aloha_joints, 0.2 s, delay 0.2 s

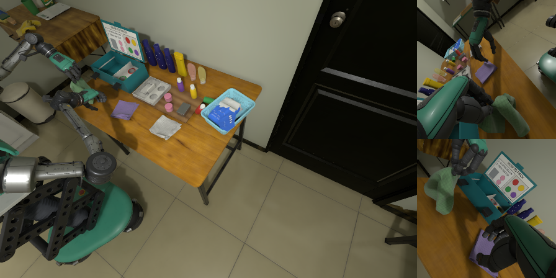R joints 56 38 -57 124 25 -77 49, 501 -34 824, 14 5 -99, 93 34 15, 34, tips 15 22 125, 21 71 125, 4 71 125, -13 71 122, -27 73 109. L joints 66 38 -38 83 89 -92 -57, 559 169 863, 0 1 -100, -2 100 1, 0, tips 15 -40 124, 23 -52 126, 5 -50 124, -12 -47 122, -28 -49 109. Torso joints 171. Base. Camera 230 -888 1528, 42 30 -86, 48 -87 -7
[1.157, 0.661, -0.656, 1.454, 1.550, -1.610, -0.987, 0.00, 0.015, -0.040, 0.124, 0.023, -0.052, 0.126, 0.005, -0.050, 0.124, -0.012, -0.047, 0.122, -0.028, -0.049, 0.109, 0.971, 0.671, -1.001, 2.171, 0.437, -1.350, 0.848, 0.35, 0.015, 0.022, 0.125, 0.021, 0.071, 0.125, 0.004, 0.071, 0.125, -0.013, 0.071, 0.122, -0.027, 0.073, 0.109, 0.171, 0.000, 0.000, 0.000]

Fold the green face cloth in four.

[1.149, 0.660, -0.657, 1.455, 1.546, -1.602, -0.990, 0.00, 0.020, -0.074, 0.106, 0.019, -0.031, 0.116, 0.005, -0.041, 0.120, -0.012, -0.047, 0.122, -0.028, -0.049, 0.109, 0.971, 0.670, -1.001, 2.171, 0.437, -1.350, 0.848, 0.35, 0.015, 0.022, 0.124, 0.021, 0.071, 0.125, 0.004, 0.072, 0.125, -0.013, 0.071, 0.122, -0.027, 0.073, 0.109, 0.171, 0.000, 0.000, 0.000]
